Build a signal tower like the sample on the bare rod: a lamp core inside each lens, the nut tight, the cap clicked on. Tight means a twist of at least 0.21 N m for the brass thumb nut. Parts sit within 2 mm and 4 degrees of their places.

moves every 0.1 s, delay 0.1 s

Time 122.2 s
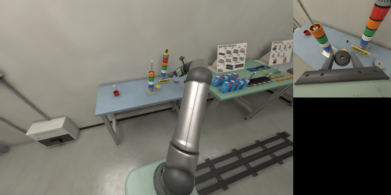C544 R549615445439562550563500577052e550557336

R479462497e486486491
R478463497
R477462497500500501500
R476462498
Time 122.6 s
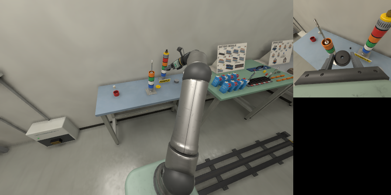C544 R540598444438561550563500578052e544550331

R473462499501500501500
R470463499
R468465499
R465472501499500499500
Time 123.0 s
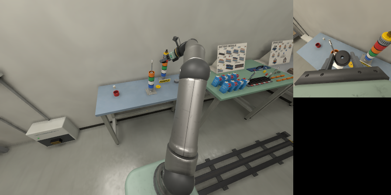C544 R528581444438560550563500578052e539546327

R462481504498500498500
R465493506498501498500
R474503506499501497500
R485506504499501498500
